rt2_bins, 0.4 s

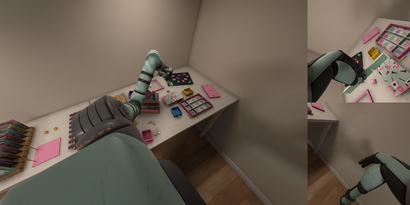R 398 -199 236, 0 0 -100, 100 0 0, 81, tips 13 -10 103, 18 89 104, 3 90 105. L 463 501 203, 3 6 -100, -99 10 -3, 0, tips 12 -33 104, 17 -43 105, 3 -44 105. Base. Head 55 47. Camera 70 66 637, 34 56 -76, 82 -57 -5

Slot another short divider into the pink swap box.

0 128 128 128 128 128 128 0 128 128 128 128 128 128 128 128 128 173 64 128 132 123 127 255 128 128 128 128 128 128 128 128 128 128 128 128 128 128
